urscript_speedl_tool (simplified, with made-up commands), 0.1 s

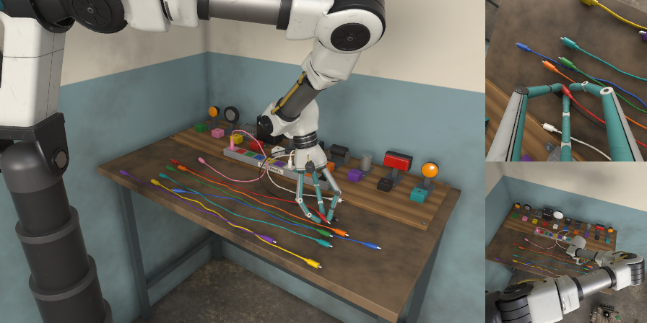R 208 592 827, 25 95 -19, -75 31 58, 17, tips 0 -15 200, 13 7 200, -13 7 199. Base. Camera 608, -1 46 89, 100 1 0

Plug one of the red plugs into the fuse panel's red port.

speedl(in_tool([-0.001, -0.007, 0.004, 0.00, 0.00, 0.00]), a=5)
rq_move(239)
set_thumb([0.000, 0.008, -0.011])
set_index([0.000, 0.000, 0.000])
set_middle([-0.010, 0.006, -0.005])
set_base([0.000, 0.000, 0.00])
